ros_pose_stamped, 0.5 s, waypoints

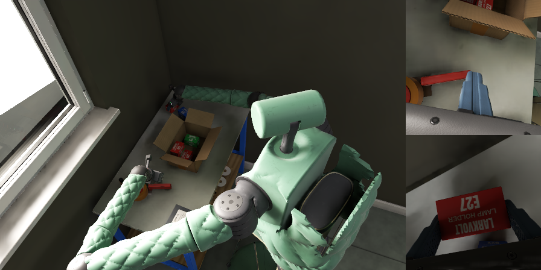R 1059 -305 65, 50 4 -87, 8 -100 0, 83. L 636 172 195, 13 -56 -82, -94 -33 8, 0. Base. Camera -194 613 1597, 46 -43 -77, -74 -67 -7
right_pose: {position: {x: 1.0586, y: -0.3047, z: 0.0653}, orientation: {x: -0.965, y: -0.038, z: -0.258, w: 0.012}}
right_gripper: {position: 0.0833}
left_pose: {position: {x: 0.6358, y: 0.1719, z: 0.1949}, orientation: {x: 0.784, y: -0.542, z: 0.223, w: 0.202}}
left_gripper: {position: 0.0000}
base: {forward: 0.0000, left: 0.0000, turn_left: 0.000}

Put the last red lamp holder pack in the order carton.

right_pose: {position: {x: 1.0158, y: -0.3012, z: 0.2138}, orientation: {x: -0.962, y: 0.153, z: -0.226, w: -0.028}}
right_gripper: {position: 0.0797}
left_pose: {position: {x: 0.6356, y: 0.1723, z: 0.1947}, orientation: {x: 0.784, y: -0.542, z: 0.223, w: 0.204}}
